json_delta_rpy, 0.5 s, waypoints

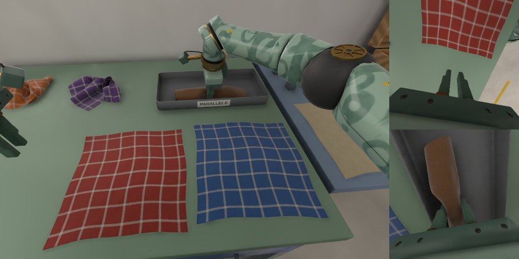R 706 -105 891, 23 -1 -97, 97 0 23, 30. L 424 316 1000, 0 0 -100, -100 0 0, 16. Base. Head -5 48. Camera 184 -7 1281, 67 -6 -74, -9 -100 0

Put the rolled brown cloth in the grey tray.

{"right": {"position": {"x": 0.0, "y": 0.5, "z": -2.2}, "rotation": {"roll": -0.3, "pitch": 2.8, "yaw": -0.4}, "grip": 0.00}, "left": {"position": {"x": -0.7, "y": -0.1, "z": 0.9}, "rotation": {"roll": 0.0, "pitch": -0.1, "yaw": -0.1}}, "base": {"forward": 0.0, "left": 0.1, "turn_left": 0.0}}
